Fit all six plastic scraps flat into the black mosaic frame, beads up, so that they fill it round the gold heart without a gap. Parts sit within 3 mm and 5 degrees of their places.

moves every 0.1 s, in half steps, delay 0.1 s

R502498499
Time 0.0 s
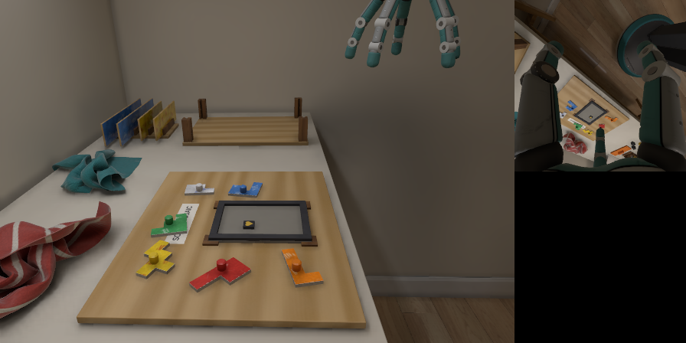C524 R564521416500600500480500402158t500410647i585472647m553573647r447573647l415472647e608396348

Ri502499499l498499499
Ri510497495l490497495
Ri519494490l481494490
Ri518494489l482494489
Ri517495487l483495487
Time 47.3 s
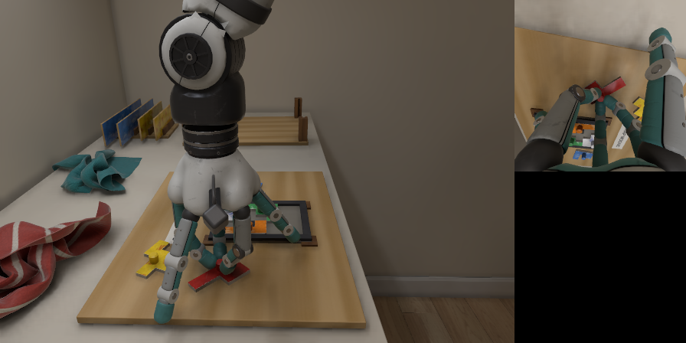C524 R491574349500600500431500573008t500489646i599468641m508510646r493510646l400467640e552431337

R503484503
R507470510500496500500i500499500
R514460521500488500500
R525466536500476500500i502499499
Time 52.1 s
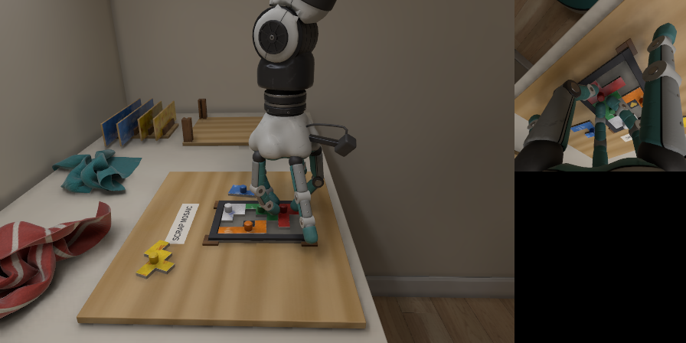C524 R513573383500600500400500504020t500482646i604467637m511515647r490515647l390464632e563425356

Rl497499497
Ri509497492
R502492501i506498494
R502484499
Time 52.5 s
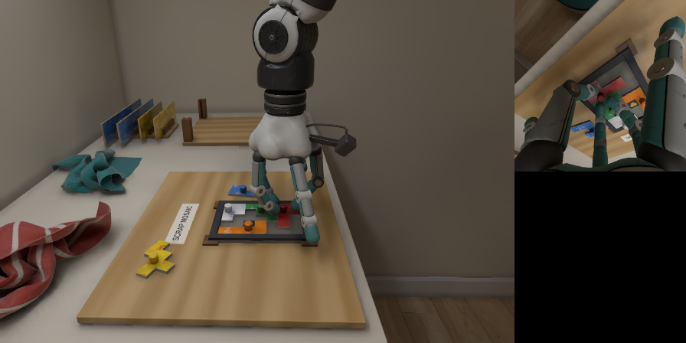C524 R513573383500600500400500504020t500482646i610464632m511515647r490515647l388464630e563425356

R497474497i504499497
R489470491500502500500i502499498
R469478478500504500500i503499497
R448490465500506500500
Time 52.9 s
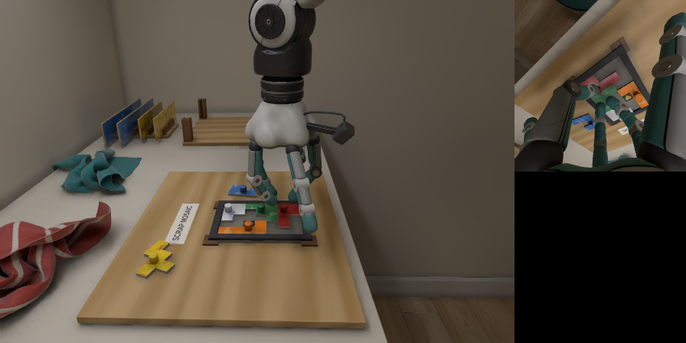C524 R509568381500600500400500505020t500482646i612464630m511514647r490515647l387463629e564423353

R430498452500508500500
R414498441500508500500
R409498437500510500500
R407498437500510500500
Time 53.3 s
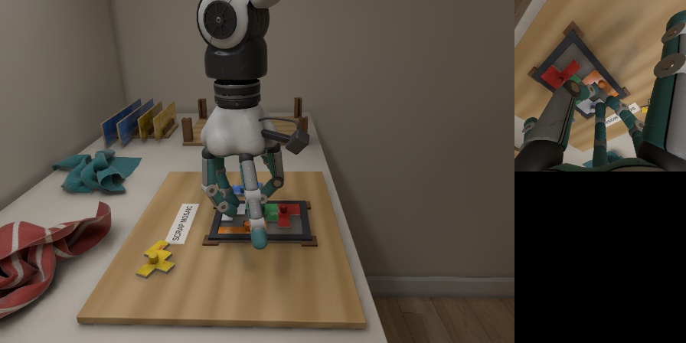C524 R492568369501600500401501512020t500482646i613463629m511514647r490515647l387463629e556429346

R409500437499510502500
R414502440499510502500
R427502450499508502500
R443504462500506500500
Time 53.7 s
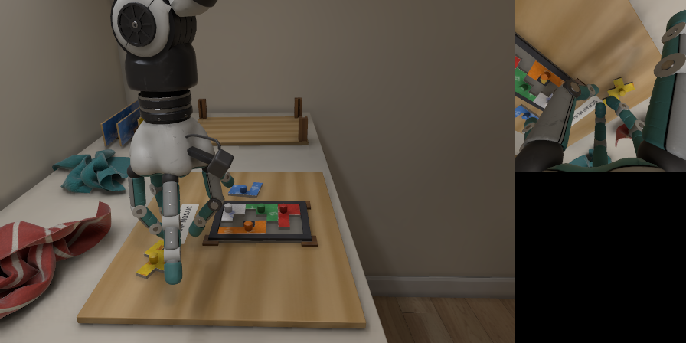C524 R473568356500600500402500519020t500482646i613463629m511514647r490515647l387463629e548438339

R466502476
R484500488
R498498499499500502500
hold
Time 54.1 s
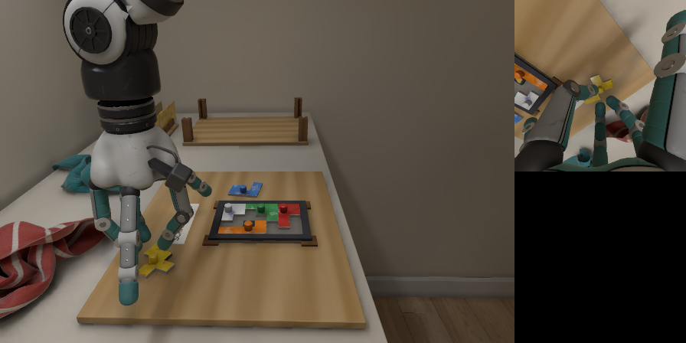C524 R468569352501600500402501520020t500482646i613463629m511515647r490515647l387463629e546442337

hold
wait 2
R502502501
R501508502
R501512502
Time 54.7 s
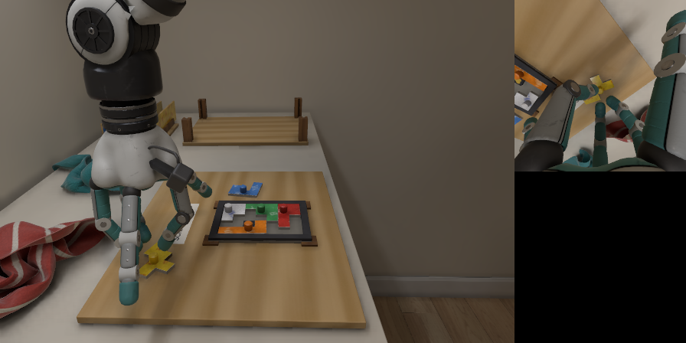C524 R468569352500600500402500520020t500482646i613463629m511514647r490515647l387463629e546442338

R502516501
R502516501
R502514501t500501500m499499500r501499500
R502508501t500505500m497496500r503496500
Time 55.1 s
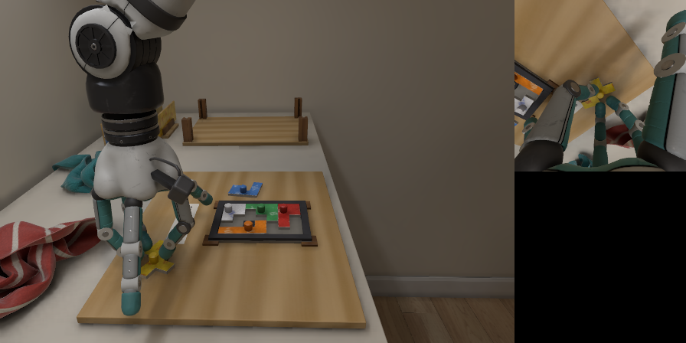C524 R468573353500600500402500520020t500482646i613463629m511514647r490515647l387463629e545445338

R502504501
Rt500505500m497496500r503496500
Rt500505500m497495500r503495500
R501498502t500500499m498497500r502497500
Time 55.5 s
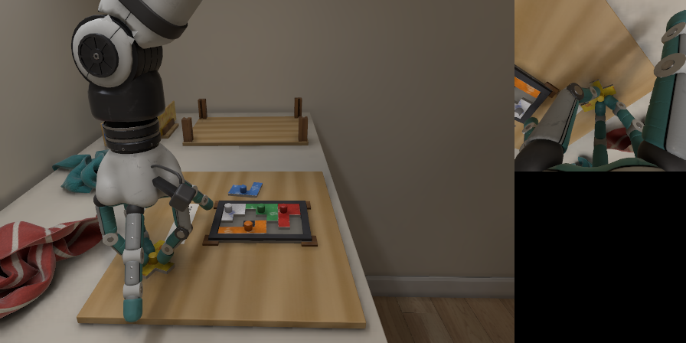C524 R468574353500600500402500520010t500487647i613463629m508511647r492511647l387463629e544445338

Rt500504497i499501501m497496497r503496497l501500501
Rt500509494i495502505m495494494r505494494l505502505
R502500501t500513492i494502505m493492493r506492493l506502505
Rt500512493i494502505m494493494r506493494l506502505
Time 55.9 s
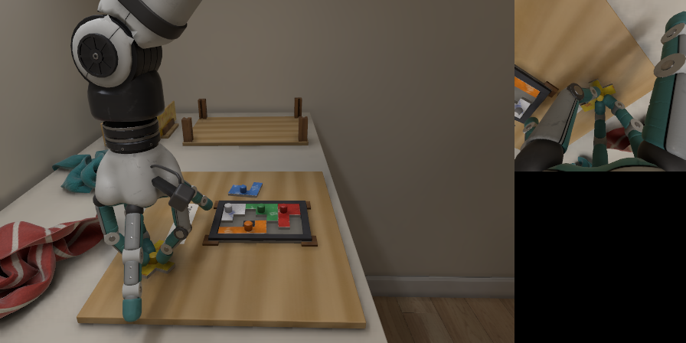C524 R468574353500600500402500520008t500488646i610464632m507509646r493509646l390464632e544445338

Ri494502505l506502505
Rt500511494i494502505l506502505
Ri494502504l506502505
Ri494502504
